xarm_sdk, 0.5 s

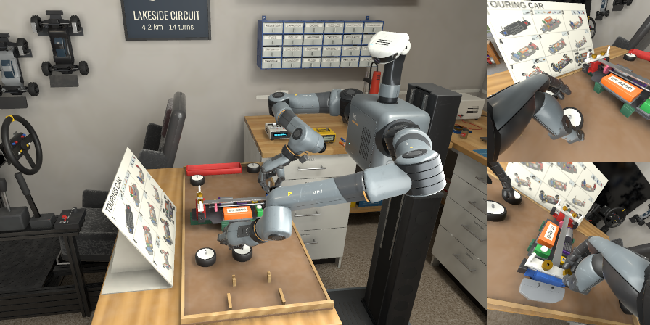R 448 30 113, 0 0 -100, 98 -19 0, 9, tips 13 34 122, 25 58 123, 6 60 123, -14 43 56. L 578 267 71, -13 -56 -82, -98 22 0, 78, tips 17 1 123, 28 -94 125, 6 -94 125, -13 -40 66. Base. Camera 670 1166 737, -10 -91 -41, -99 10 1
right.set_servo_cartesian([448.0, 29.7, 112.8, -179.9, 0.0, 79.0])
right.set_gripper_position(77)
right.move_thumb(12.9, 33.9, 122.0)
right.move_index(24.6, 58.3, 123.1)
right.move_middle(5.6, 59.9, 122.7)
right.move_ring(-13.6, 43.2, 56.2)
left.set_servo_cartesian([578.0, 266.6, 70.7, 179.9, -35.1, -102.7])
left.set_gripper_position(691)
left.move_thumb(16.8, 0.5, 123.3)
left.move_index(27.9, -93.9, 125.0)
left.move_middle(5.6, -94.1, 124.7)
left.move_ring(-13.1, -40.4, 66.5)
base.move(0.0, 0.0, 0.0)

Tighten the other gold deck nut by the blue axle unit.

right.set_servo_cartesian([448.3, 28.9, 112.7, -179.7, 0.0, 79.6])
right.set_gripper_position(0)
right.move_thumb(24.2, 64.9, 107.6)
right.move_index(23.8, 45.9, 118.0)
right.move_middle(5.6, 47.7, 117.6)
right.move_ring(-13.4, 42.6, 56.4)
left.set_servo_cartesian([578.7, 265.9, 70.8, 179.9, -35.1, -102.7])
left.set_gripper_position(693)
left.move_thumb(16.9, 0.5, 124.2)
left.move_index(27.8, -94.3, 124.9)
left.move_middle(5.6, -94.0, 124.7)
left.move_ring(-13.2, -40.1, 66.4)
